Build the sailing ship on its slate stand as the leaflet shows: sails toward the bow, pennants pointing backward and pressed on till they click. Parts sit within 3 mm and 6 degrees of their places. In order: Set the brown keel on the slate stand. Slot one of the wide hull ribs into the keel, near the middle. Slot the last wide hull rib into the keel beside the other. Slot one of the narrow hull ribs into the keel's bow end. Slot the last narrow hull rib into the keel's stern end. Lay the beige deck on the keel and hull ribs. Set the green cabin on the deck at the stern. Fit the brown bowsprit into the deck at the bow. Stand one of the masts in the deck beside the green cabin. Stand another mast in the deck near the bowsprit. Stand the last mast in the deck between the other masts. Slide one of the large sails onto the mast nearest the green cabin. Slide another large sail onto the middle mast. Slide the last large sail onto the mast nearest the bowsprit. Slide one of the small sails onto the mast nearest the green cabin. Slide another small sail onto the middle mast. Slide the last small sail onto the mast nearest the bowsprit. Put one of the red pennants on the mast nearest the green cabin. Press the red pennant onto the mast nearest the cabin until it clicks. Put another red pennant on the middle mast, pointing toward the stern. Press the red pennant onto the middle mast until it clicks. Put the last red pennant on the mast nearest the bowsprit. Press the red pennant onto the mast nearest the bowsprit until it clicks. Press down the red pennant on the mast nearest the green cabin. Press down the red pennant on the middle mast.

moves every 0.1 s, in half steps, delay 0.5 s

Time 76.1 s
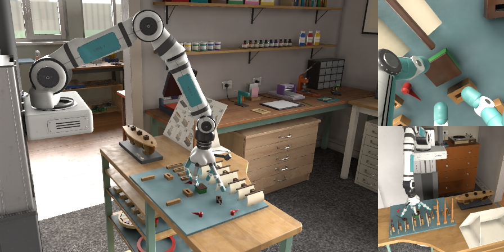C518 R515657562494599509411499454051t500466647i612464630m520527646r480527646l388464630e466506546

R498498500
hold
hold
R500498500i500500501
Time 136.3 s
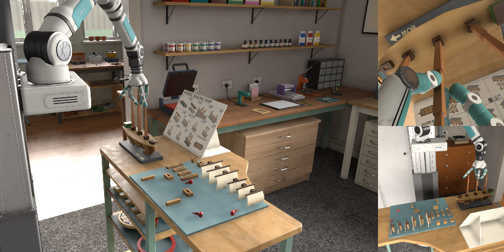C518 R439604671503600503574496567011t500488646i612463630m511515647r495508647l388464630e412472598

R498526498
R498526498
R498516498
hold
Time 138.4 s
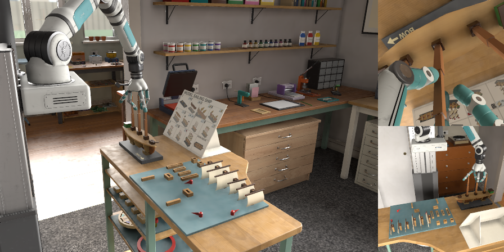C518 R439611671503600503574496567025t500480647i612463630m514520647r491514647l388464630e413476601

R498410498m499498500
R498404496
R514418483498508500500
R542440462498524500500
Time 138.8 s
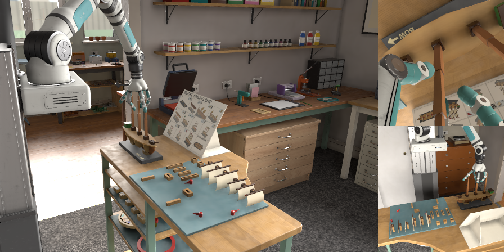C518 R439610671503600503574496567038t500474647i612463630m517523647r485521647l388464630e413476601

R570466438500538500500
R588490420500550502500
R595510415500554502500
R595528415498554502500
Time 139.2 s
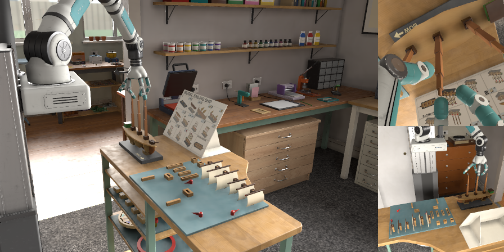C518 R439593671504600503575495566036t500474647i612463630m516521647r485521647l388464630e410467594

R590542418498552500500
R586556420500550500500
R582564423500548500500
R582568423500548500500
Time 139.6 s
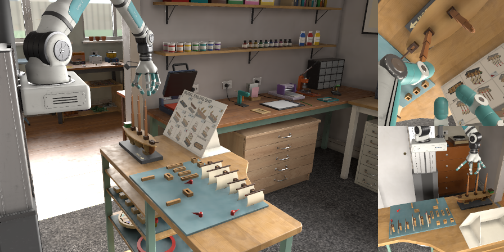C518 R455587657503600502591496541036t500474647i612463630m516521647r485521647l388464630e415461586

R582568423500548500500
R582568423502548500500
R581566425502548500500
R581568425500546500500
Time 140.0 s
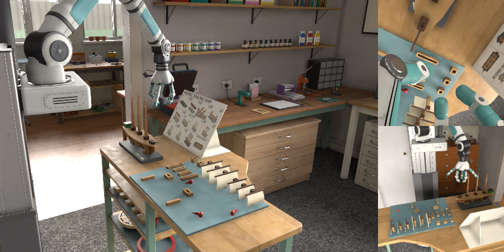C518 R474598641502600500600498504036t500474647i612463630m516521647r485521647l388464630e426464582

R581568425500546498500
R582568423500548498500
R582566423500548500500
R582568423500548500500
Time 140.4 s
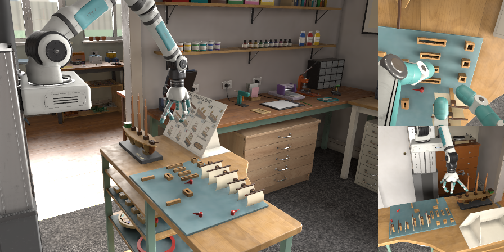C518 R492613625501600500595499468036t500474647i612463630m516521647r485521647l388464630e439472580

R577568429500544500500
R571570434500540498500
R551554453500530498500
R522526476
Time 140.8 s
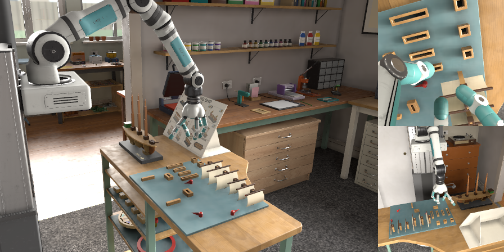C518 R510628609500600500578499437036t500474647i612463630m516521647r485521647l388464630e453484575

hold
R498496500500500498500
hold
hold
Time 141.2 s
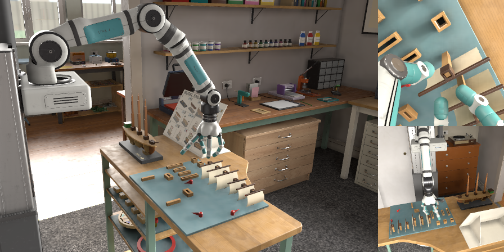C518 R526643595499600499554500416036t500474647i612463630m516521647r485521647l388464630e465501568

hold
hold
R500498500
hold
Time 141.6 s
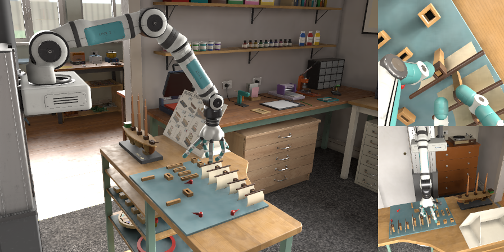C518 R527645594500600500551500414036t500474647i612463630m516521647r485521647l388464630e467505567

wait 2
R498514498
R496528498502500500500
R496530498
R498520498
R500508498
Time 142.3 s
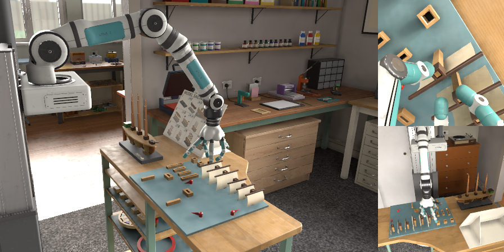C518 R528645594500600499551500414036t500474647i612463630m516521647r485521647l388464630e467505567

R498502498
hold
hold
hold
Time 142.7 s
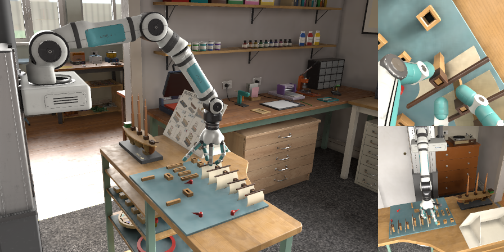C518 R527650594500600500551500414036t500474647i612463630m516521647r485521647l388464630e467509567

Rt500502500m499499500r501498500
Rt500505500m497496500r503496500
Rr503496500
Rt500505500m497496500r503496500
Rt500505500m497496500r503496500
Rt500505500m497496500r503496500
Rt500500499m497496500r503495500
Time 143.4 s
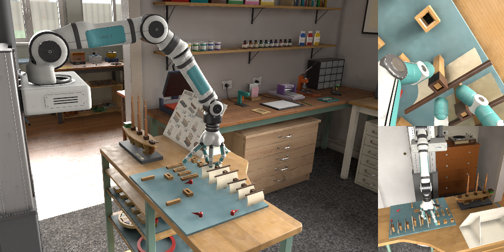C518 R527651594500600500551500414036t500474647i612463630m515521647r485521647l388464630e468510567

Rm497495500r500499500
Rt500506498m498497498r502496498
Rt500513495i496501504m496494495r504493495l504501504
Rt500518492i494502505m494491493r507489493l506502505
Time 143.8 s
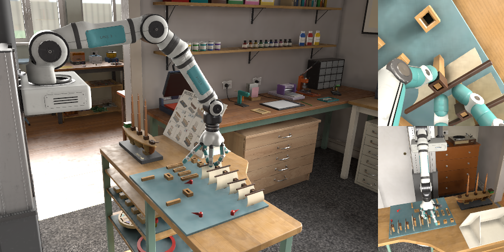C518 R527651594500600500551500414025t500480647i612463630m512517647r488516647l388464630e468510567

Rt500517491i494502505m494489493r507489493l506502505
R498496498i494502505r506488493l506502505
R500482498i494502505m496489494l506502505
R500466498i494502505r505488493l506502505
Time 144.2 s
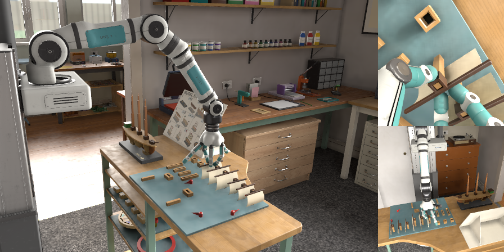C518 R528651594500600500551500414020t500480647i612463630m510514648r490514647l388464630e468510567

R500436498i494502504l506502504
R498408496
R498386498
R496376502i496501502m497488494r504487493l504501502
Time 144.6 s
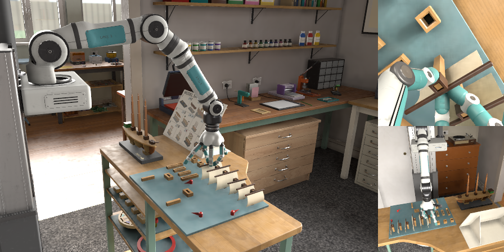C518 R527651594500600500551500414017t500482647i606465635m508514646r492514646l394466635e468510567

R484378523i495502503r503487493l505502503
R465392547498498500500
R447418573498498498500i495502502l505502503
R435440592498500496500
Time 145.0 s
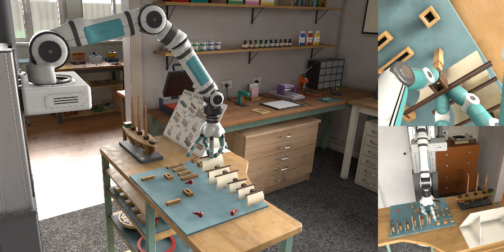C518 R528638594500600500551500414017t500482647i599468640m508514646r492514646l401468640e465499566

R428452600496500496500
R428454600i498501501m498488494r503487494
R428456598498500498500
R428454598498500496500
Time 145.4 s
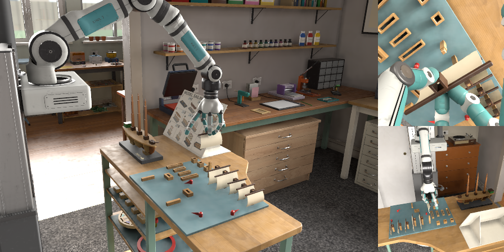C518 R524614599501600500552500415017t500482647i595469643m509514646r492514646l405469643e457481566

R428454600498500496500
R428454598500500496500t500516491r502486493
R430454598500500496500
R430454598498500496500
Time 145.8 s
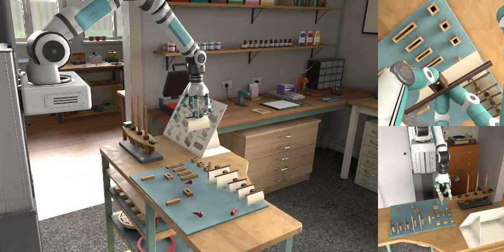C518 R510603620504600498552496415017t500482647i591471644m509514646r492514646l408471645e445473574

R428456598498500496500
R428456600498500496500m499487494r502486493
R428454600498498496500
R428454598498498496500
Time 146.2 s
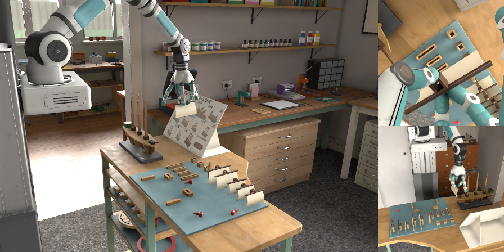C518 R495593641507600497552493415017t500482647i589471645m509514646r491514646l409471645e434470582

R423460593500500496500
R413468586500500496500
R397486565498500496500
R384506539498500496500
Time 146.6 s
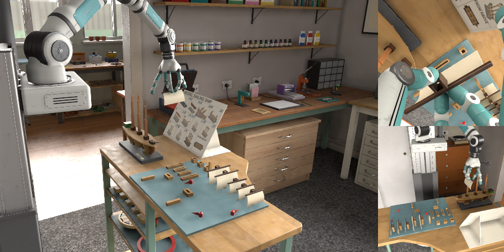C518 R480584663511599495551490415017t500482647i589471645m509513646r491514646l409471645e425471591

R378526513m499488494r501486493
R382540493500500498500
R401554485500500498500
R423558487500500498500
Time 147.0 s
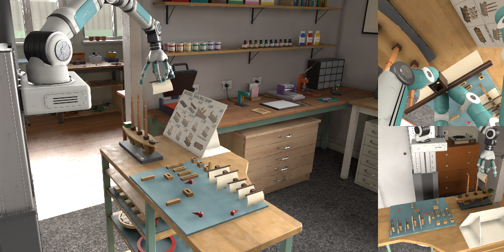C518 R463576684514599494552488415017t500482647i589471645m509513646r491513646l409471645e417477599

R457538492t500517490m500488495r500486494
R484514495
hold
R500496496
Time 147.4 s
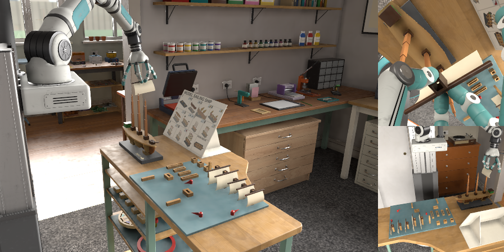C518 R439581689517598493551485415017t500482647i589471645m509513646r491513646l409471645e406476603

R498498498
R500508496507498507500
R501518492513496511500
R503516492511496509500m501488495
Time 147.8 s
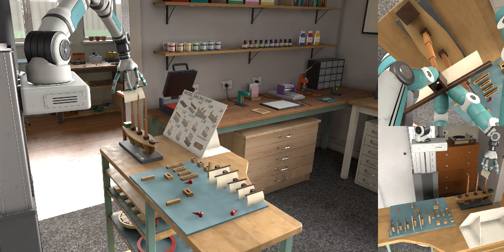C518 R428590687518598493551484415017t500482647i589471645m509513646r491513646l409471645e401476604

R500514496
R498520498502500500500
R496528498
R496532498
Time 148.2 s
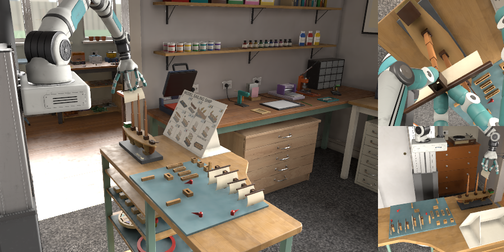C518 R428590688516599495552487415017t500482647i589471645m509513646r491513646l409471645e402476604

R494532497
R494524497
R496518496
R500512496502500502500
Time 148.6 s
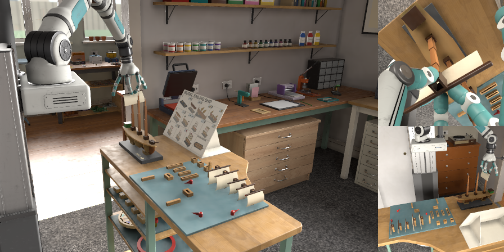C518 R428595687512599500553493416017t500482647i589471645m510513646r491513646l409471645e403476603

R502510496502500504500t500518490m502488496r500486494
R500506496
hold
hold
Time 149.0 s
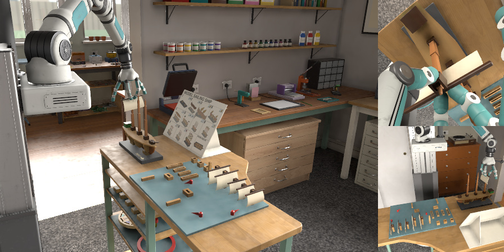C518 R428602687512599500553493416017t500482647i589471645m510513646r491513646l409471645e403479606

hold
hold
hold
hold
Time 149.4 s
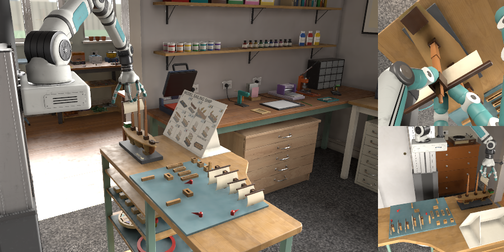C518 R428604687510599500553495416018t500482647i589471645m510513646r491513646l409471645e404481606

R498496496
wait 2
R500498496
R500498496500500502500
R502502496501502508500t500518489m502488495r499486494
R505504494505502513500
R507508495507502515500
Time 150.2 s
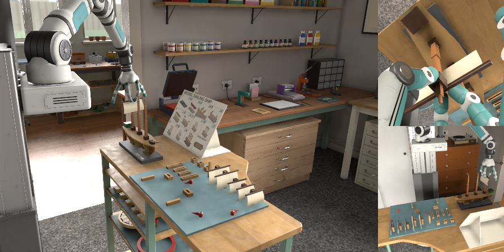C518 R428604687511599500553495416018t500482647i589471645m510513646r491513646l409471645e404481606

R507510495505500515500
R504526496503500510500
R500540498
R498548498
R498546498
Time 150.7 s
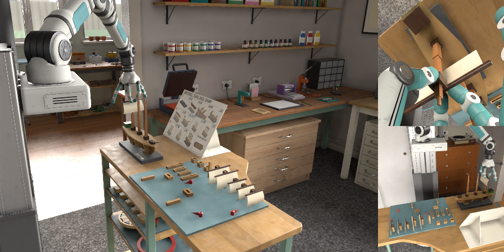C518 R428605687506600501553498415018t500482647i589471645m510513646r490513646l409471645e406481606

R498538496
R498526496
R498512496
hold
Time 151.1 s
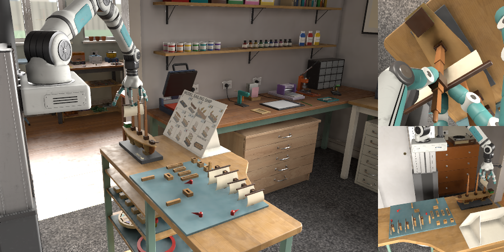C518 R429611687498600504553504415018t500482647i589471645m510513646r490513646l409471645e409484607

hold
Rt500514492m502491496r502492496
R500498498t500505498m501497499r500496499
Rt500499500m500501500r499500500
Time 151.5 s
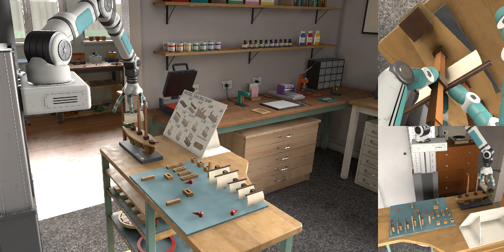C518 R429620687498600504553504415018t500482647i589471645m510513646r490513646l409471645e410490610

Rr499500500
Rm501501500r498500500
R498498496t500500499r498501500
Rt500498500m503502500r497502500
Rt500493499i508497496m505506500r494506499l493498496
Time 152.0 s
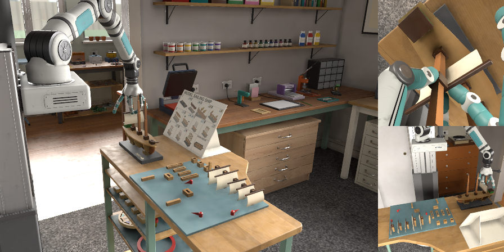C518 R429620687498600504553504415018t500482647i589471645m510513646r491514646l409471645e410490610

Rt500493499i515495491m505506500r495506500l488496492
Rt500496499i516495490m503505500r497505500l487496492
R498492498i514495490l488496491
R498460498t500501500i510497492l490496491
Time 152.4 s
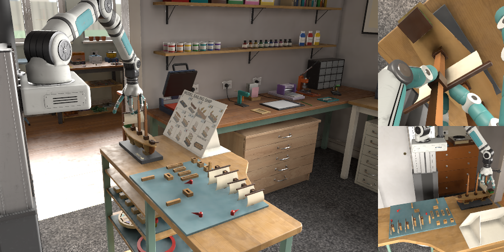C518 R429620687498600504553504415022t500479647i589471645m510515646r490515647l409471645e410490610

R500426496i507498494l495498496
R500410496
R498410496i502499498
R498408498l496499496
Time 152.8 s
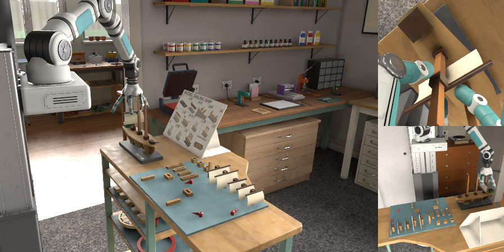C518 R429620687498600504553504415036t500473646i601467638m515520646r485520646l399467639e410490610

R503406492i501499499
R520422464
R537444429498500500500
R551466406
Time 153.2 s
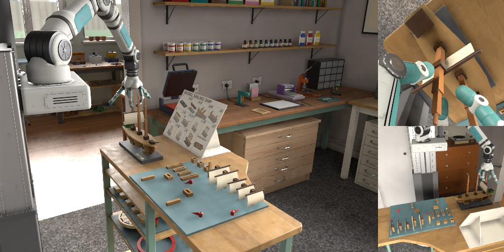C518 R429608687498600504553505415036t500474646i611464630m515521646r485521646l391465633e409482606

R558480395
R563492391498500500500
R562498393
R568508398
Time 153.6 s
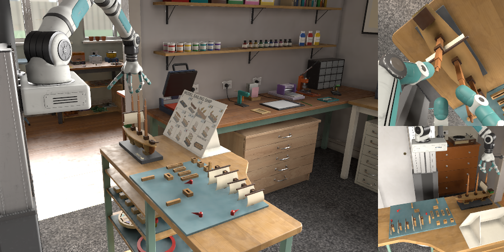C518 R430590684499600504553504415036t500474646i613463629m515521646r485521646l388464630e408471599

R572518402
R577530409
R580540417496500498500
R582550423
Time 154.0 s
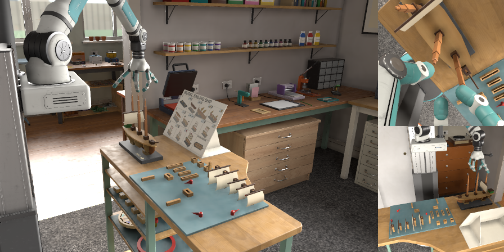C518 R443585663498600504553504415036t500474646i613463629m515521646r485521646l387464629e412460586

R581554427
R583556430
R583558430
R583558432
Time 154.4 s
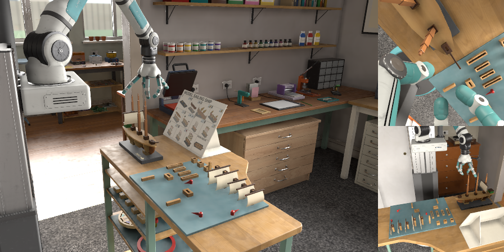C518 R458589643498600503553504415036t500474646i613463629m515521646r485521646l387464629e418457578

R583558432498502498500
R583558432
R583558432
R583558432
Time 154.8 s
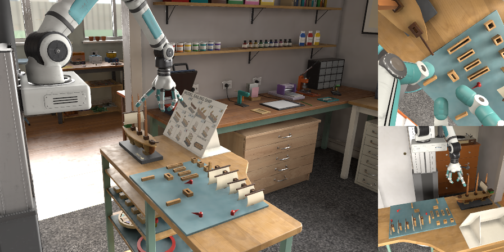C518 R476601628499600502553502415036t500474646i613463629m515521646r485521646l387464629e430462576

R583558432
R583558432
R583558432498500498500
R583558432
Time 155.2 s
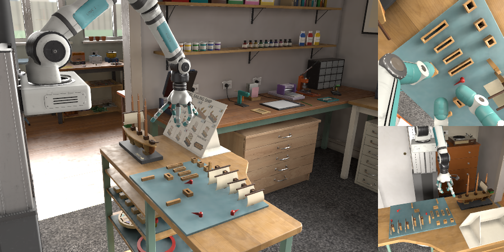C518 R496615612499600501552502415036t500474646i613463629m515521646r485521646l387464629e447474573

R581558433
R574560437
R563558446
R537536467
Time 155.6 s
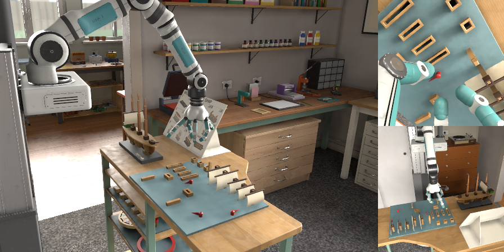C518 R512627599499600501552502415036t500474646i613463629m515521646r485521646l387464629e457484568

R513512489
hold
hold
hold
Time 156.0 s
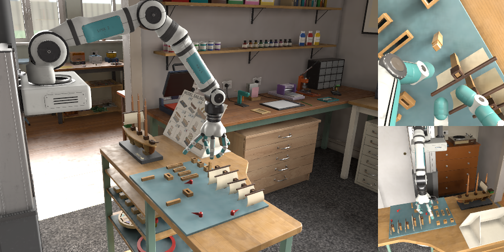C518 R530640586499600500552501415036t500474646i613463629m515521646r485521646l387464629e467500561

hold
R498498500
hold
R498498500
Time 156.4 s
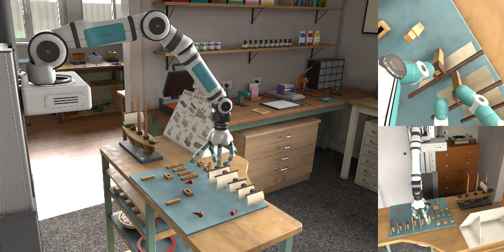C518 R535645582499600500552501415036t500474646i613463629m515521646r485521646l387464629e470506559

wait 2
R498514500
R498528500500500498500
R498530498
R500518498
